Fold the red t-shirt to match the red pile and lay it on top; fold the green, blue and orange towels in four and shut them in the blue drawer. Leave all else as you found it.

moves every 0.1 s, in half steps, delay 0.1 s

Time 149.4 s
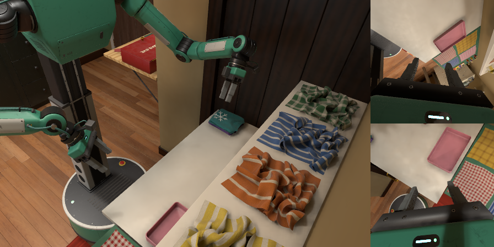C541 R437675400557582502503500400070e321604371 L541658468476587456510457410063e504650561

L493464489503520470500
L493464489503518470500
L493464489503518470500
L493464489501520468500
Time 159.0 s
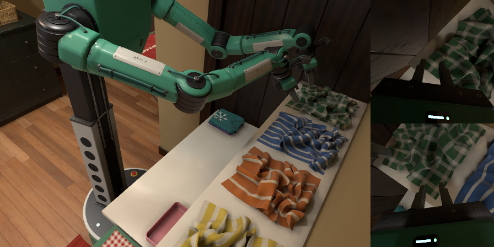C541 R611655467558582503506500400031e504609410 L637656499540591498496500400032e541638548

R498498498 L496498498
R496498496 L496496496
hold
hold
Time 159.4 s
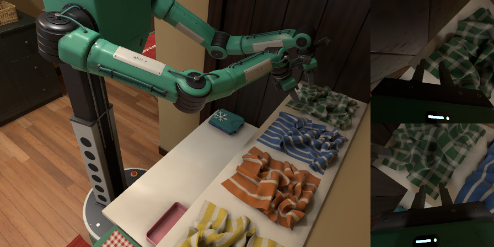C541 R611655466558582503506500400031e504609409 L637656499540591498496500400032e541638548

hold
hold
R502512502 L500512500
R506526505 L504524502
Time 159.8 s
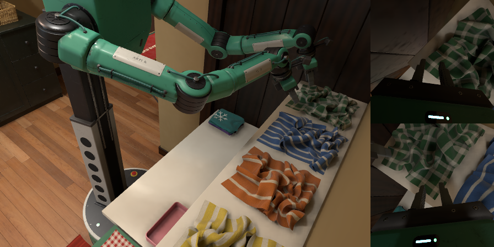C541 R611656466558582503506500400031e504610410 L637656499540591498496500400032e541638548

R502526502 L502526502
R498516498 L498518500
R496506500
R494500499 L496498498
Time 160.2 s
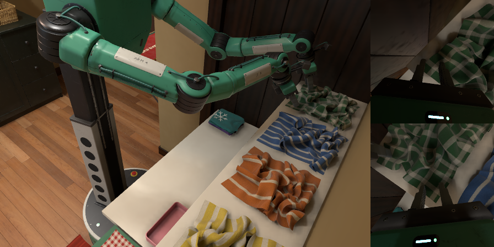C541 R612661467558582503506500400031e503612412 L638661499540592498496500400032e540639548

L496498500
hold
hold
R496500498 L498500500
R496502498 L496502500
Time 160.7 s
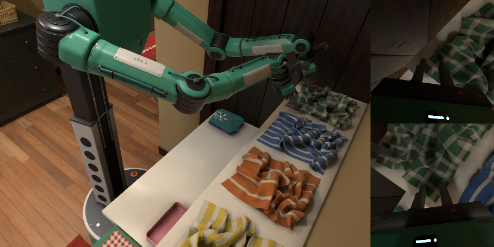C541 R612661467558582503506500400031e503612412 L638661499540591498496500400032e540639548

L496502500
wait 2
R498502500
R498504500
hold
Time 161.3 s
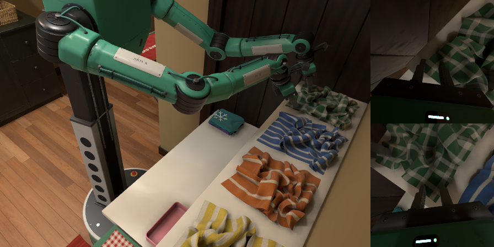C541 R612662467558582503506500400031e503612413 L638662499541591498496500400032e540639548

hold
R496504498500500502495 L498504498502500500495
hold
L496502498500500500500
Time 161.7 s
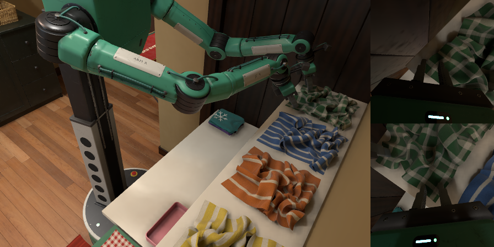C541 R612662467558582503506500400026e503612413 L638662499541591498496500400027e540639548

hold
R498504500500500500496 L498504500500500500496
L498504498
hold
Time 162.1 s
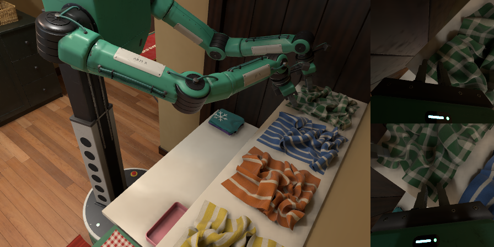C541 R612662467558582503506500400022e503612413 L638662499541591498496500400023e540639548

hold
R496504498500500502496 L498504498500500500496
hold
hold
R496504498500500500497 L496504498500500502496
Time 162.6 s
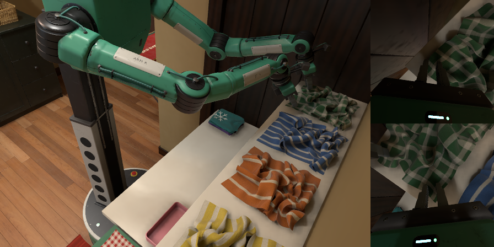C541 R612662467557582503506500400019e503612413 L638661499541591498496500400019e540639548

hold
hold
R498504498500500500495 L496502498500500500496
hold
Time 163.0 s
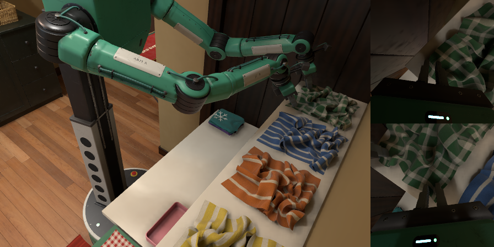C541 R612662467558582503506500400011e503612413 L638661499541591498496500400011e540639547

R496504498500500502495 L498504496500500500494
R496504498500500502495 L498504496502500500494
R498504498500500500495 L496504496
L496504496
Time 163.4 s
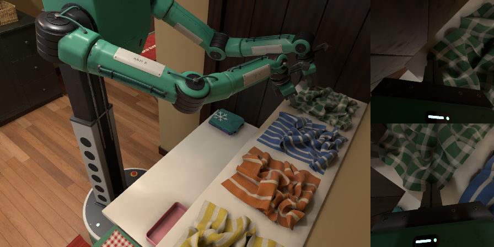C541 R612662467558582503506500400000e503612413 L638661498541591499496500400001e540639547

hold
hold
R494486499e504488500 L496488504
R490468499 L493472507
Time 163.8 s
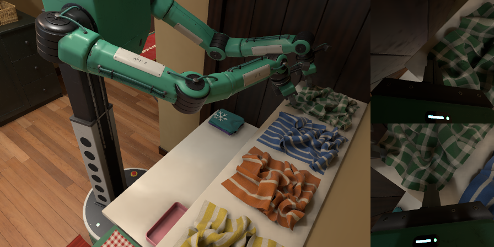C541 R612661467558582503506500400000e504611412 L638661498541591499496500400000e540639547

R486462499 L489464507
R478466502 L481466506
R474466502 L478468504
R476470502 L480472502
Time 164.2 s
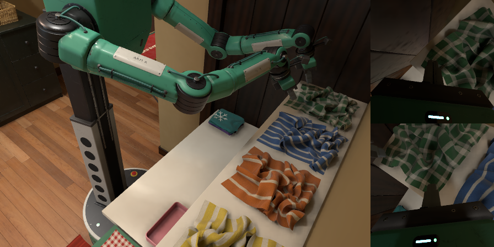C541 R608653468558582503506500400000e503609408 L635653500541591499496500400000e541638549

R486482499 L488482501
hold
hold
hold
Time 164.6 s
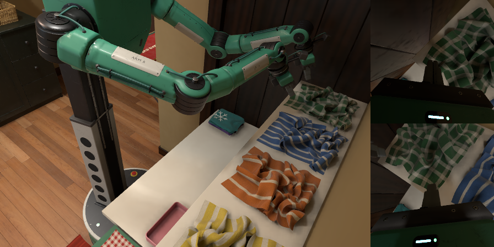C541 R607652468557582503506500400000e503608407 L635652500541591499496500400000e541638550

R482496500490490499540 L490494503490490497540
R470494499480482496500 L481492506482480494500
R468494499478478496500 L479492508480476494500
R470494499478478496500 L481494508480476494500
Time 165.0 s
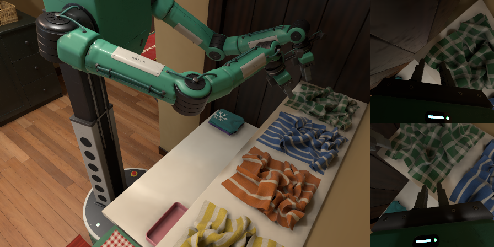C541 R603651468559581501517488402040e503607404 L632651502544590494508490401040e538643551

R470494499476478496500 L483494508480476494500
R470496499476478498500e501480488 L483494506480476494500
R472494499476478498500 L481494506482476494500
R470494499478478496500 L481494508482476494500e482520504
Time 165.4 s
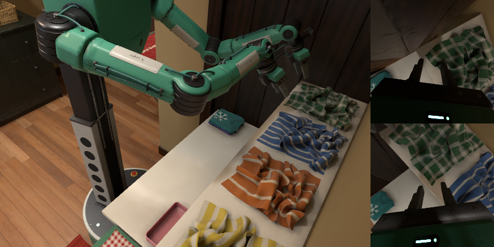C541 R597650468561579496533470411040e502603400 L629650504549587489525474407040e533649552

R468494501478478496500 L481492508480478494500
R470494499476478496500 L481492510480476494500
R472494499476478496500 L483492508480476494500
R474496500476478498536 L485494509480476494536
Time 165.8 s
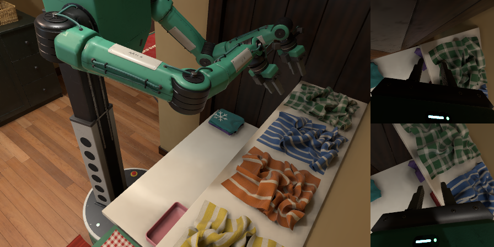C541 R591649468565576493546454424040e502600397 L625649506555582486540459418040e527654553

R488504499476478500500 L490506503480480496500
R504512498476480500500 L496514498478482500500
R512518499476480500500 L502518496476482502500
R512518499476480502500 L502518496476484500500
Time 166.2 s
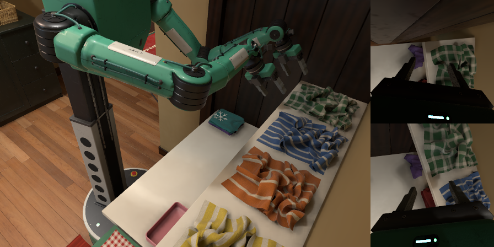C541 R592652469566574490557441442076e503597398 L625652506558579480551446433076e522659550

R510518497476480502500 L500518496476484500500
R510514499476480500500e510488523 L500516496476482500500
R510514497476480500500 L500516498476482500500
R510516497476480500500 L500516496476484500500
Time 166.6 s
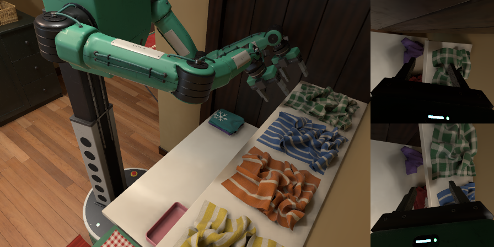C541 R595656468567573486565433464076e505594402 L626656506561575473559435451076e517663546

R510518499476480500500 L500518496476484500500
R514520499478482500500 L504520496478484500500
R526536498486488501500 L517534492486490501500
R534550501 L527548486
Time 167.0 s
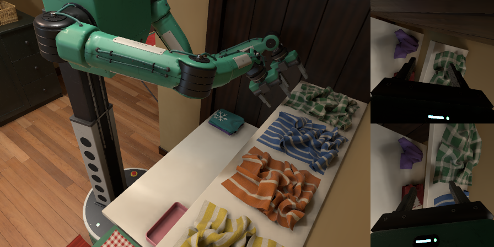C541 R599662468569571484569429484076e506596407 L628662505563571468563429468076e513665542

R524536500 L519534490
L504508496
R494498497
hold
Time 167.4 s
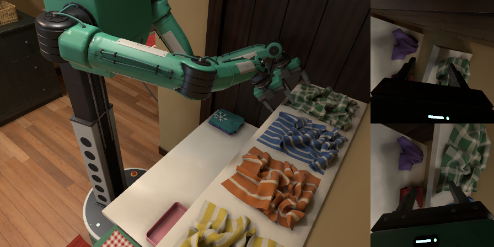C541 R603667468569571484569429484076e506599411 L631667504563571468563429468076e513665541

hold
R498498500
hold
R500498500
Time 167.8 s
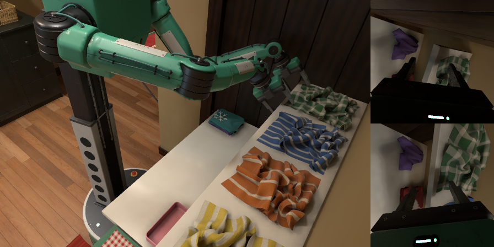C541 R603667468569571484569429484076e506599411 L631667504563571468563429468076e513665541

hold
hold
hold
hold
R500506500 L500506498
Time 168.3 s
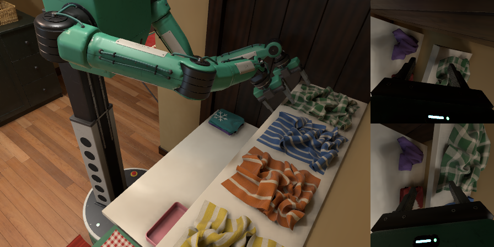C541 R603667468569571484569429484076e506599411 L631667504563571468563429468076e513665541

R502514500 L504514498
R500510500 L502510498
hold
hold
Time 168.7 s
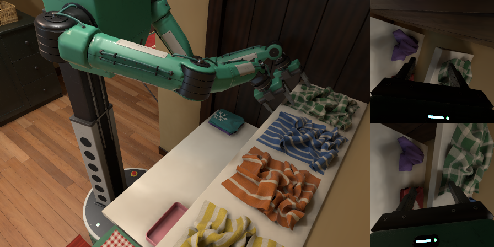C541 R604669469569571484569429484076e506601412 L632669504563571468563429468076e513665541

hold
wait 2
R496498498
hold
hold
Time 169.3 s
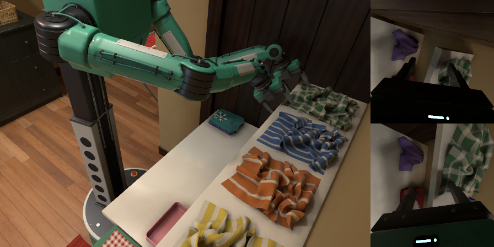C541 R604669468569571484569429484076e506601412 L632669504563571468563429468076e513665541

hold
R496500500 L496500500
R496502500 L496502500
hold
R496500498
hold
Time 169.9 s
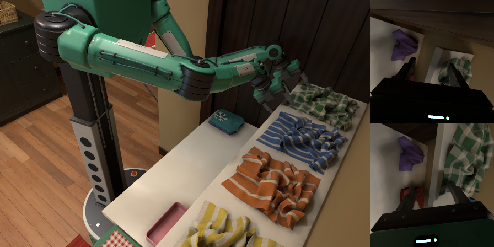C541 R604670468569571484569429484076e506601412 L632669504563571468563429468077e513665541

hold
R496502498
R496504500
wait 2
R487504505e502496504 L489500505
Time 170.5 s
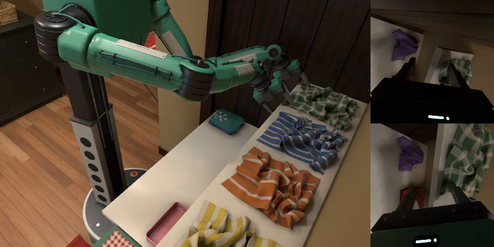C541 R604670468569570484568429484077e506601412 L632669504563570468563429468077e513665541

R479504510 L481500512
R475502514 L476500516
R475502514 L478500516
R477502514 L479500514
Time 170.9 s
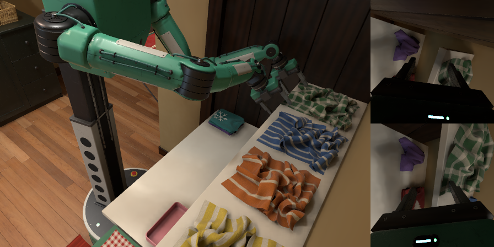C541 R600670471570570484568428484077e506600412 L628669506563570468563429468077e510668544

R477502514 L477500514
R477502514 L477500514e488506517
R479502512 L479500512
R485502509 L487500507
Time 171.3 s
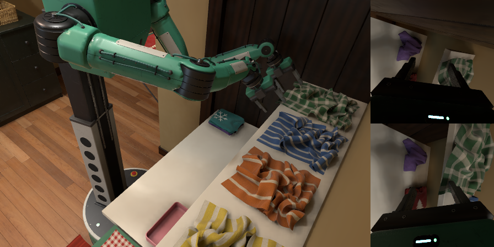C541 R596670474570570484568429484077e506600412 L624669510563570468563429468077e506669547

R492502503 L494500501
hold
hold
hold
hold
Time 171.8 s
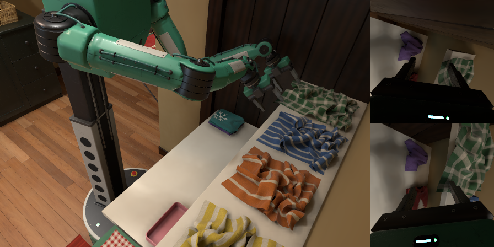C541 R595670475569570484568429484077e506600412 L623669511563570468563429469077e506670547

R500494498 L502494496
R506488499500500502483 L507488495500500500483
R510484497 L509484495
R508482497500500500474 L507482495500500500476
R508484497 L507484493
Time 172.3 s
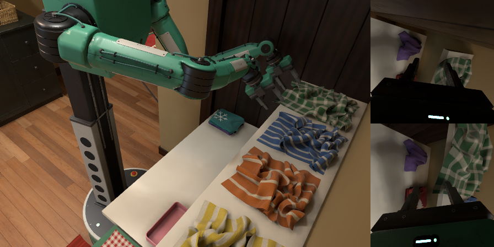C541 R597668474569570483568429484050e507599412 L625667510564570468563429469050e509668546

R509488495502500500485 L507488493502500500485
R509486495 L507486495
R507486495500500500490 L507490495500500500486
R506486497500500500490 L507486495
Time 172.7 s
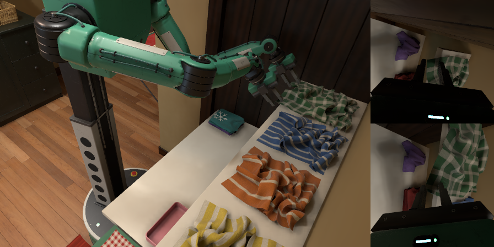C541 R599665474569571484569429483020e507598412 L628664509564570468563429468019e511666545

R506490497500500500495 L505490494
R502492498500500500496 L502490496
hold
R496496500
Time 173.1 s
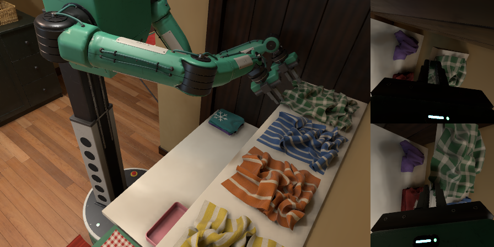C541 R601664474569571484569429484015e507597413 L629663508563571468563429468015e513666544

R496498498500500500493 L496496500500500500492
R496498498500500500493 L496498500500500500492
R496498500500500500493
R498498500500500500495 L498498498500500500495
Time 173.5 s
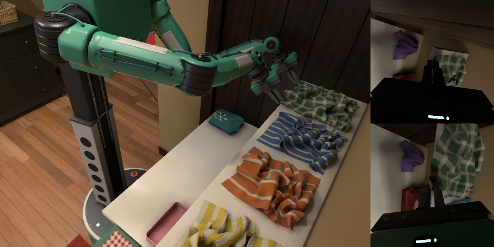C541 R601663473569571484569429484009e507597413 L629663508563571468563429469004e513666544

R498498500500500500495
R496498498
hold
hold
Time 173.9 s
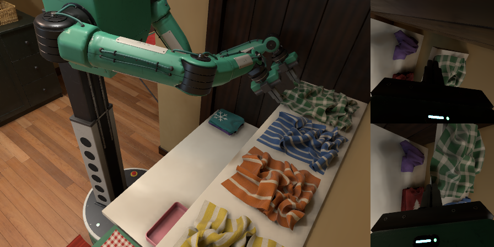C541 R601663474569571484569429484002e507597413 L629663508563570468563429469002e513665544

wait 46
R486470499500502500500e502480496 L488470503
R474442500500504500500e503464488 L479444508
R466442499500504498500e501468484 L475444510
R462458500500504500500 L471458509
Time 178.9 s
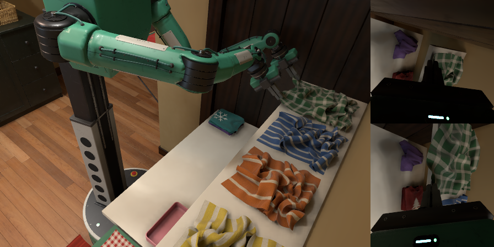C541 R598656474568571482568429482002e507591410 L627655509563571468563429469002e514665545

R464464499 L471462509
R466464497500502500500 L473464510
R466466497500504500500 L475466510
R466466499500504500500 L473466512
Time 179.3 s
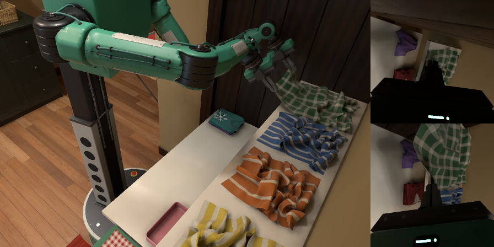C541 R590648474568571481568429481002e506587406 L621648512563571468563429469002e514665546

R462470502500504500500 L469470513
R457478506 L464476515
R457480508500502500500 L462478515
R457480508500504500500e500484498 L462478515
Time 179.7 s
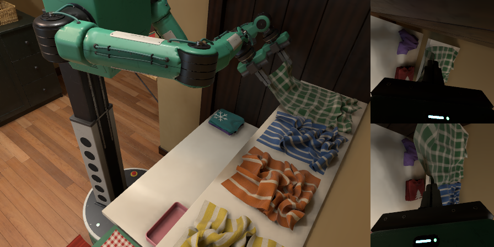C541 R582642475568571480568429479002e506584404 L614642515563571468563429469002e512666548

R457480508 L464478517
R459482508500502500500 L466480515
R476488504500502500500 L477488508
R490494499
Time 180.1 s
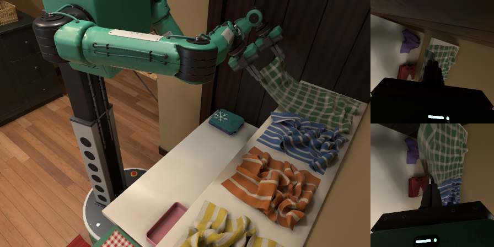C541 R574639477567571478567429478002e506581403 L607638519563570468563429469002e511667550

hold
hold
hold
R496498500 L496496500
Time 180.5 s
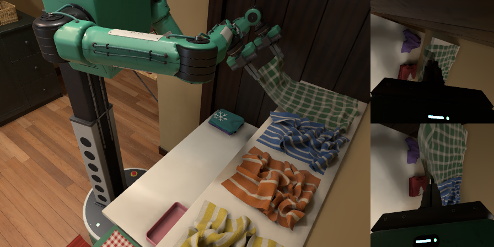C541 R574638477567571478567429478002e506581403 L607638519563571468563429469002e511667549

hold
R500494502 L498492500
R509480513498498496500 L502480502500500496500
R516466526499496494500 L503468506499500494500
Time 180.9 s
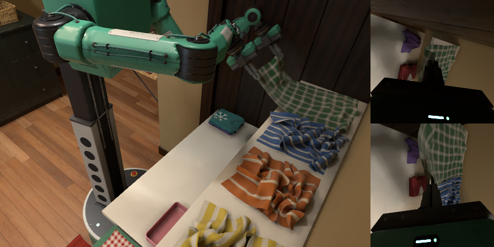C541 R575637478568570478566428478002e506580405 L608636519564570468562429469002e512667550

R517462530499496494500 L503464508497500494500
R515460530497496492500 L501462510497500494500e511488507
R506456525497496490500 L493458509495500489500
R496454520497496488500 L487454511493500487500
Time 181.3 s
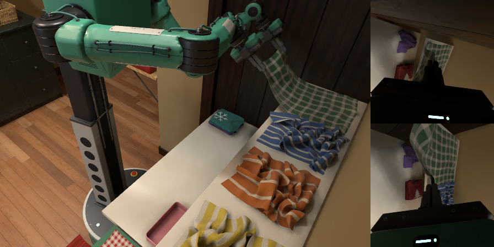C541 R579629484572566479563425482002e507576410 L609629521567566467559425470002e514665551

R490454519497494486500 L483452510493500487500
R488454519497496486500 L483452508495500487500
R484458517497498488500 L483458510495500489500
R481464514497498490500 L483462514495500491500
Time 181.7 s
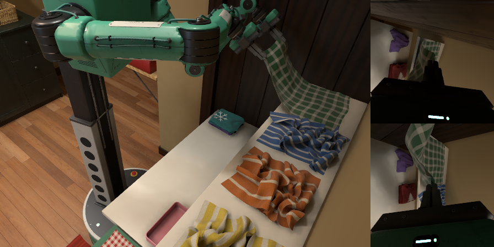C541 R577619489579557480556418485002e508572412 L605619524573557463551418474002e514664551

R481464512497500492500e499476510 L481464514497500492500
R481468510499500494500 L481468510497500492500
R487482505500500496500 L487480505
hold
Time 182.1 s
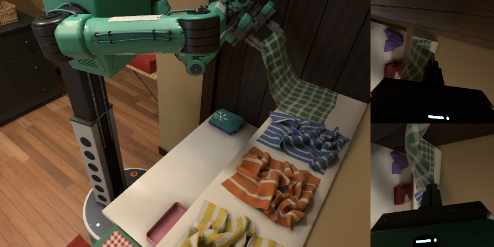C541 R574613491582553479552415487002e507568414 L602613527576553462547415477002e515664552

hold
hold
hold
hold
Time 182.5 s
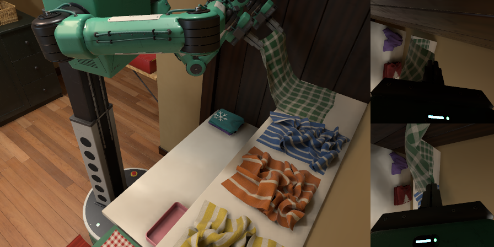C541 R574613491582553479552415486002e507568414 L603613527576553462547415476002e515664552

R494496499 L492496499
R494496499
hold
hold
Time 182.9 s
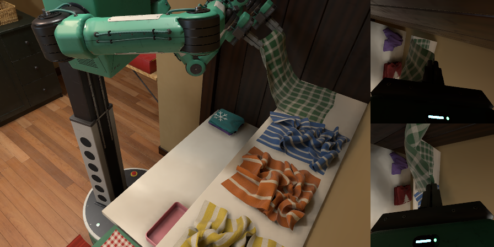C541 R574613491582553479552415487002e507568414 L602613527576553462547415476002e515664552

hold
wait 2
B496501500
B486504499
B473508498
